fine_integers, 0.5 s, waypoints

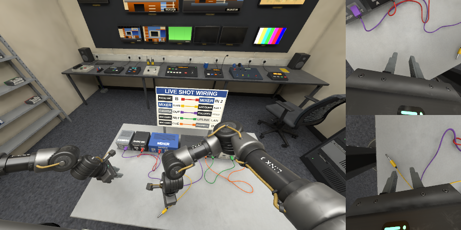R 285 58 99, -5 16 -99, 94 34 0, 35. L 366 331 130, 28 -25 -93, -64 -76 1, 32. Base. Camera 134 8 799, 74 7 -67, 9 -100 0
28461,5827,9902,-17295,-24562,-1482,3472,36560,33146,13031,27775,-10105,5285,3237,0,0,0

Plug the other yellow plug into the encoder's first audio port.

24239,6095,5772,-12711,-26954,-1122,3472,36566,33152,13056,27773,-10102,5293,3237,-5,0,-2
